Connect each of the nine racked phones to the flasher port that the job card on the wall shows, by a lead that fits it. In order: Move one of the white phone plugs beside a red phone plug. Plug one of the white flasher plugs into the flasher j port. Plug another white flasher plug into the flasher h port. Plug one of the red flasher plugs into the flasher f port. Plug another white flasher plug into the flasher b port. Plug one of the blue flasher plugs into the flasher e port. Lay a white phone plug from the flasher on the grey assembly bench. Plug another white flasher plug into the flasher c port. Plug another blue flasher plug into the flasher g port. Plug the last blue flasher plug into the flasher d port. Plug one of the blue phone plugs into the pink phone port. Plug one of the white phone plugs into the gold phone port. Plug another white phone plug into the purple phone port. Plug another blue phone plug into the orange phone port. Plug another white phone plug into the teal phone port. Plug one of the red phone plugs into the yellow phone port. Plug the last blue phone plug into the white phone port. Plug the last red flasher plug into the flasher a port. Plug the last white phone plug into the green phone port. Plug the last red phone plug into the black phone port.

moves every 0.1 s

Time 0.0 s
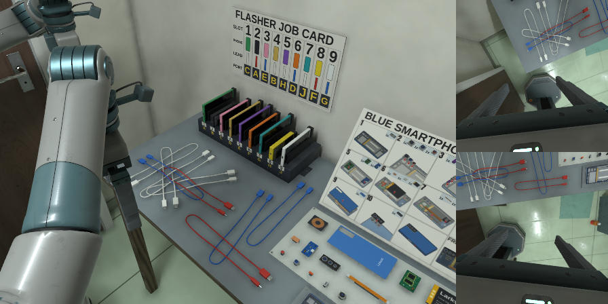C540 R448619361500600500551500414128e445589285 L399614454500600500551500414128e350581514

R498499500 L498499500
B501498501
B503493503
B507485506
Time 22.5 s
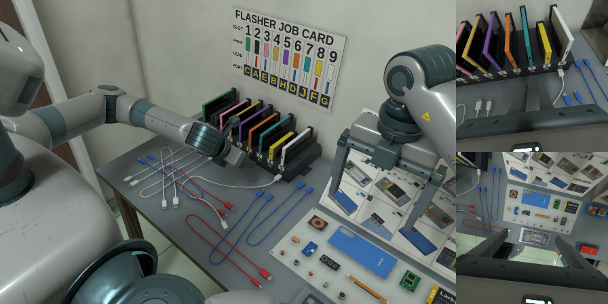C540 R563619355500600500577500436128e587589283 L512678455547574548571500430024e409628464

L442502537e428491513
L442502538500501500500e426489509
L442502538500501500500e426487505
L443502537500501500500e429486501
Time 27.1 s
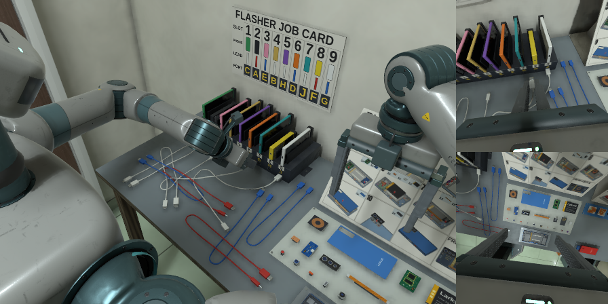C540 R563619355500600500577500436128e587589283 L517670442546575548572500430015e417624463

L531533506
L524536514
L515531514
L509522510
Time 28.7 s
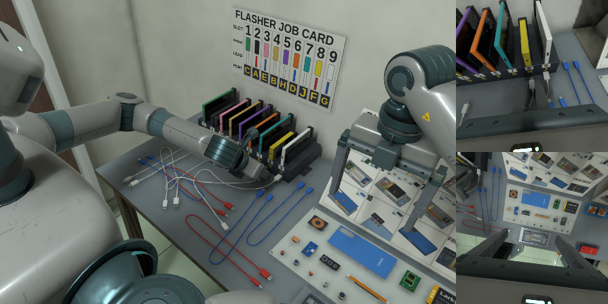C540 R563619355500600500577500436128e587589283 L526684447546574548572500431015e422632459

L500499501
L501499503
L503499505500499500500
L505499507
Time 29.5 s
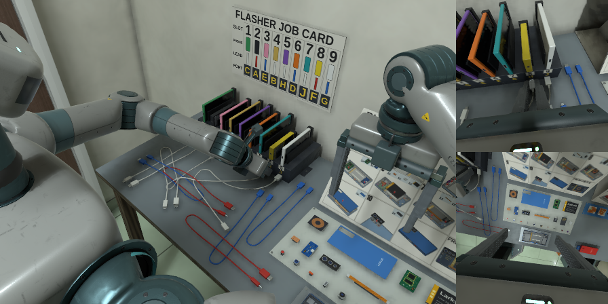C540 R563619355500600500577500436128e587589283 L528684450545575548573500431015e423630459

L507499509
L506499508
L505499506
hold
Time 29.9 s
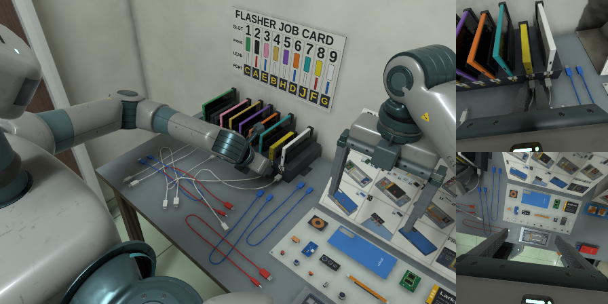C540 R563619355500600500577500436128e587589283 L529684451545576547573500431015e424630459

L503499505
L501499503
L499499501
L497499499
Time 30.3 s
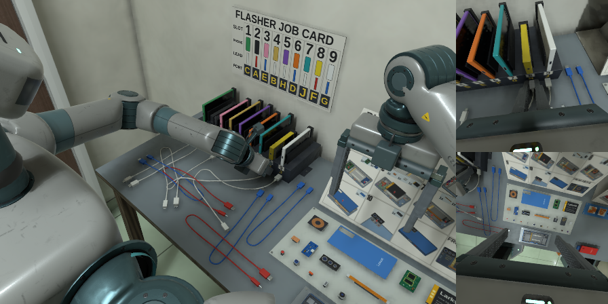C540 R563620355500600500577500436128e587589283 L529684451545575548573500431015e424630459

hold
hold
hold
hold
hold
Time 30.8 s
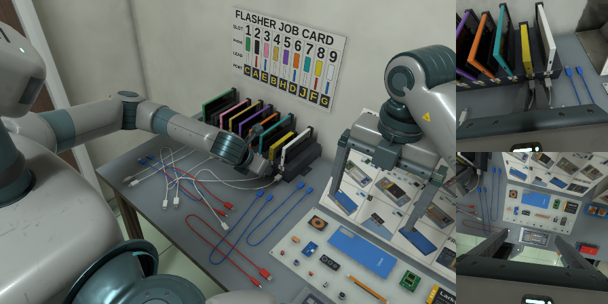C540 R563620355500600500577500436128e587589283 L529684451546574548573500431015e423630459

L498499499500500500514
L498499499500500500509
hold
hold
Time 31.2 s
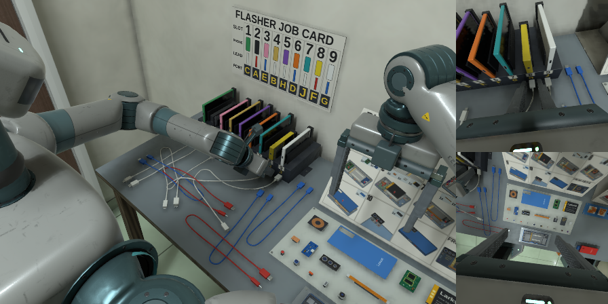C540 R563619355500600500577500436128e587589283 L529684451546574548573500431029e423630459

hold
hold
hold
hold
L497495498501501500500
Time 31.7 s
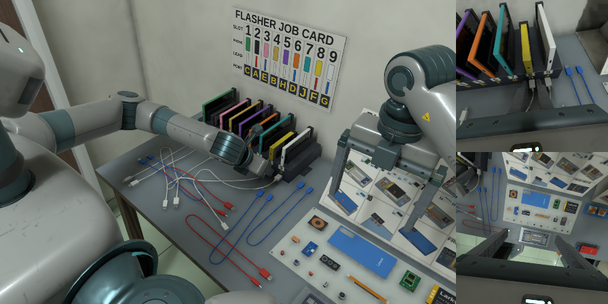C540 R563619355500600500577500436128e587589283 L529684451546575548573500431024e423630459

L494488495501502500500
L490483491500505500500
L486481487500510500500
L483485485500515500500
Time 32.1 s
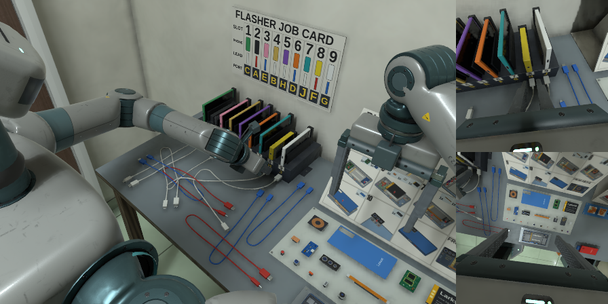C540 R563620355500600500577500436128e587589283 L526680448548574546569500428024e421628461

L482491483500520500500e469488513
L482497482500523500500e464490513
L481500482500524500500e462488513
L481502481500525500500e462490511
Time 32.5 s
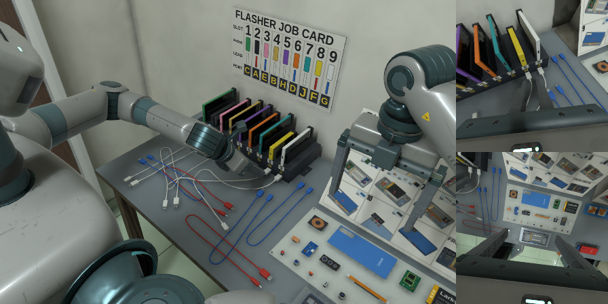C540 R563619355500600500577500436128e587589283 L521678442558574533549501413024e409625465

L481501482500525500500
L481501482499525500500
L482501482499525500500
L482501482499525500500
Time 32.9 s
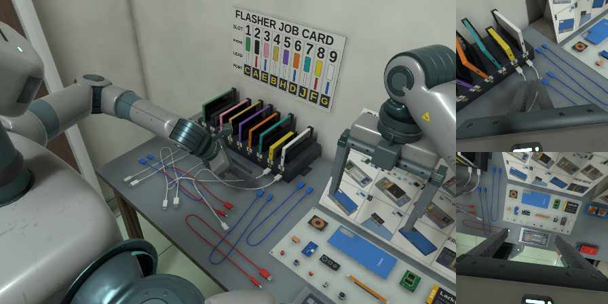C540 R563619355500600500577500436128e587589282 L516678437565574517525501403024e397621468

L482501481500525500500
L481500481500525500500
L481500481500525500500
L481501482499525500500e485473505
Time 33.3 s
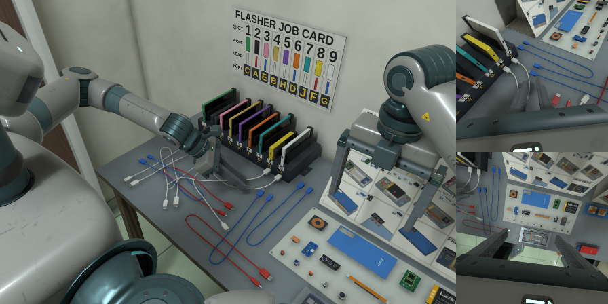C540 R563619355500600500577500436128e587589283 L510679431567574498496501400024e388615470

L482501482499526500500
L482501482499526500500
L482501482500525500500
L482501482500524500500
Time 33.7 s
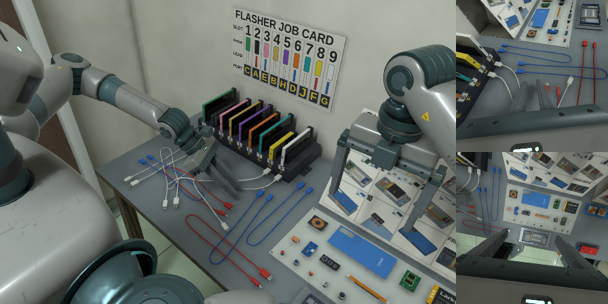C540 R563619355500600500577500436128e587589283 L503680424562574476463500407024e385606471

L482500482500524500500
L485500485500521500500
L489500488500517500500
L493500492500511500500
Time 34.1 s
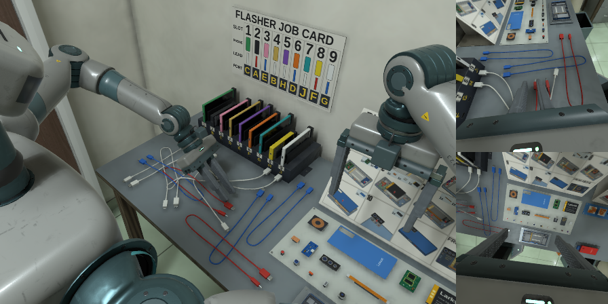C540 R563619355500600500577500436128e587589283 L498680419555574461442501419024e385601471

L496499495
L497499497
hold
hold
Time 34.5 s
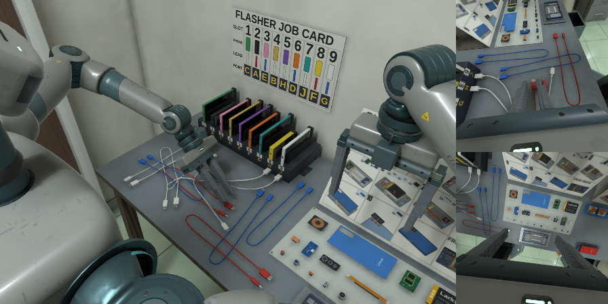C540 R563619355500600500577500436128e587589283 L497680418553574459438500422024e386602471

hold
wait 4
L499504498500501500500
L500508496500503500500
L500513495
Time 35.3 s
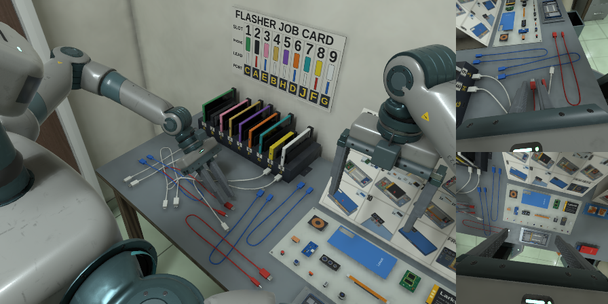C540 R563619355500600500577500436128e587589283 L497682417552574458436500423024e386603471

L501513496500503500500
L500512498
L500508499
L499504499
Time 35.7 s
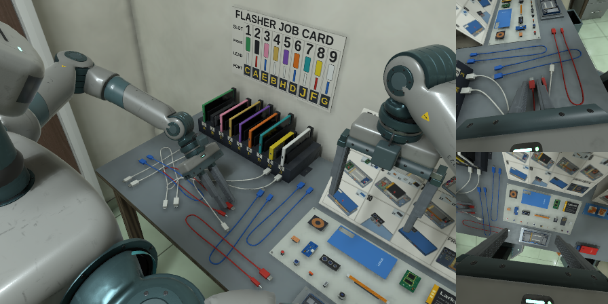C540 R563619355500600500577500436128e587589283 L498686417551574456435500424024e387606471

hold
hold
L499499499500500500476
hold
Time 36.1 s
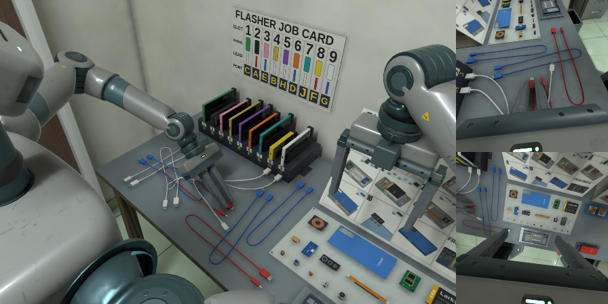C540 R563619355500600500577500436128e587589283 L498686417551574456435500424015e388606471

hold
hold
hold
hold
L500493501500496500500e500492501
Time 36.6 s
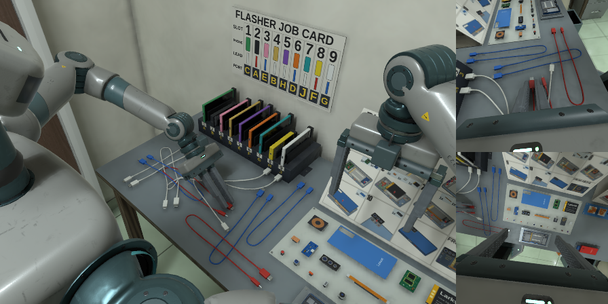C540 R563619355500600500577500436128e587589283 L498686416551574456435500424015e388606471

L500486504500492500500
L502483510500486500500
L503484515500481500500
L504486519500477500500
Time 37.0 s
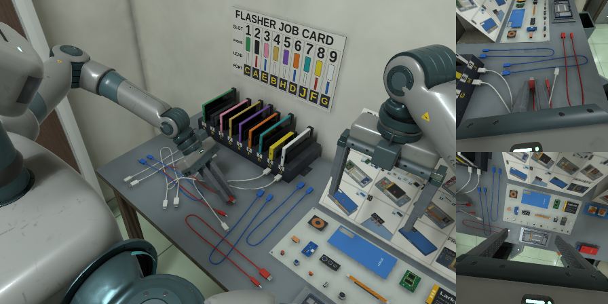C540 R563619355500600500577500436128e587589283 L499681420557575466449500414016e386602471

L504488522500476500500
L505490523500475500500
L505492524500475499500
L506493525500475499500
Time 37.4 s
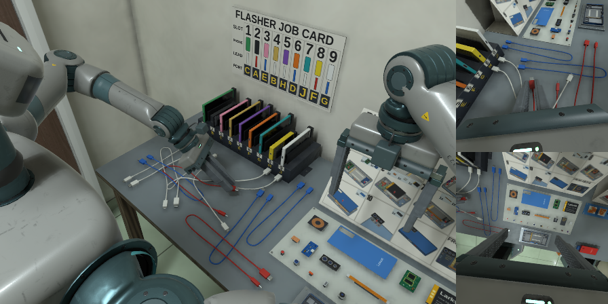C540 R563619355500600500577500436128e587589283 L500678427564575481471500404015e381605471

L506495526500475499500
L506497527500475500500
L506499527500475500500
L506499527500476500500
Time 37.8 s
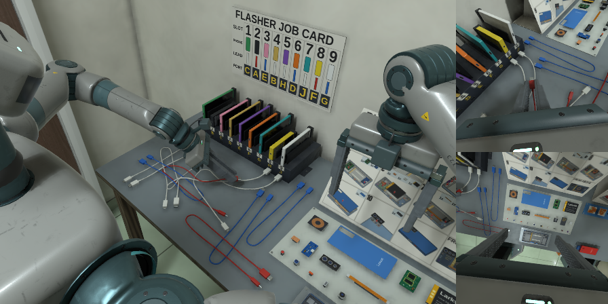C540 R563619355500600500577500436128e587589283 L502678436566575500500499400015e381611470

L506500528501476499500e511515498
L506500528501475499500
L506500528501475500500
L506500527500475500500
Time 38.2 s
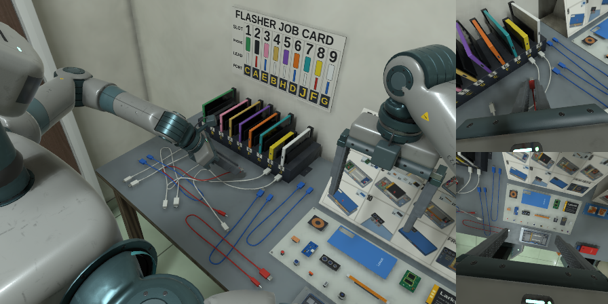C540 R563619355500600500577500436128e587589283 L505678447563575521532500405015e385616469

L506500528500476500500
L506500528500476500500
L506501528501476500500e526509497
L506504525501477500500e528509496
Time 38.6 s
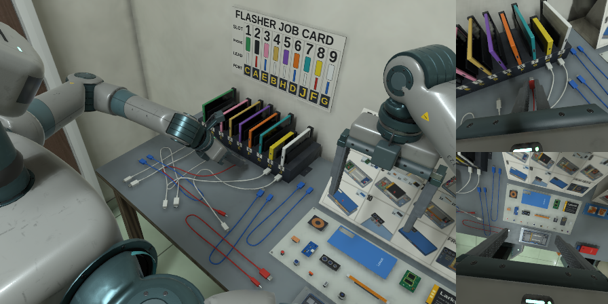C540 R563619355500600500577500436128e587589283 L507678457555575538557500418015e393620468

L506509522501479500500
L506512516501483500500
L505513510501488500500
L503510505
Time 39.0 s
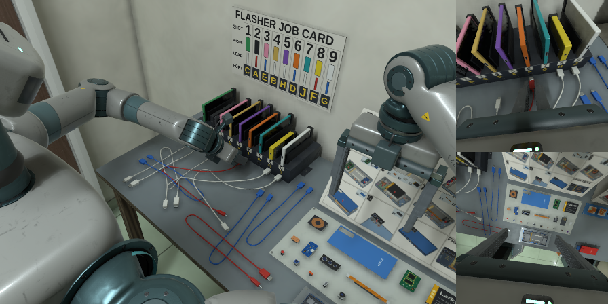C540 R563619355500600500577500436128e587589283 L509683462547574548571500430015e401624467

hold
L499502500
hold
L499500499
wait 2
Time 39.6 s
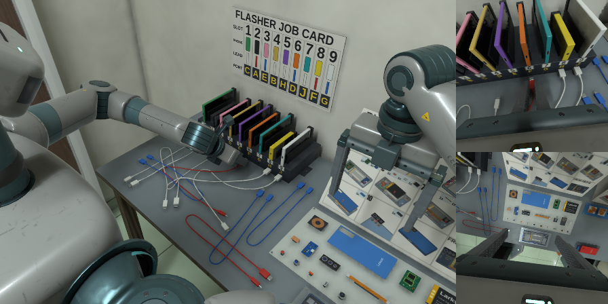C540 R563619355500600500577500436128e587589283 L510684462546574548572500431015e402626466

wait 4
L500499501499500500500
L501499502
L503499505498499501500
L505498506498499501500
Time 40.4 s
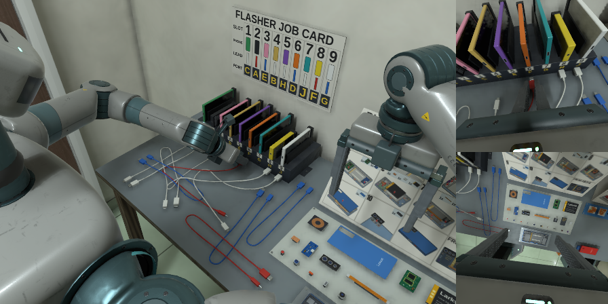C540 R563619355500600500577500436128e587589283 L510684463546575548572500431015e402625466

L507498508498499501500
L508498508
L508499509
L508499509
